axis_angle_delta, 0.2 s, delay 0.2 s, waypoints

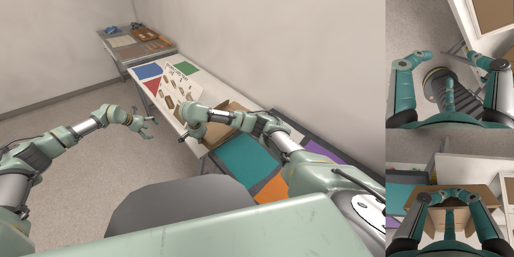R 468 -114 927, 12 -20 -97, 99 0 12, 3, tips 0 -5 145, 6 2 146, -14 8 147. L 594 149 904, 23 -47 -85, 37 -76 53, 76, tips 0 46 147, 40 -23 147, -40 -23 147. Base. Head -10 52. Camera 102 -11 1500, 60 -11 -79, -17 -98 0

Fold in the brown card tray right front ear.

right position: -4.4 -5.9 2.1; rotation: 0.11 0.11 0.99 10.9; gripper: 3.1; thumb: 0.0 2.4 -1.8; index: -3.1 -1.8 -3.1; middle: 3.4 -1.9 -2.8
left position: 0.0 0.0 0.0; rotation: 0.72 0.68 0.14 0.4; gripper: 7.6; thumb: 0.0 0.0 0.0; index: 0.0 0.0 0.0; middle: 0.0 0.0 0.0
base: 0.0 0.0 0.0
head: -0.2 0.0
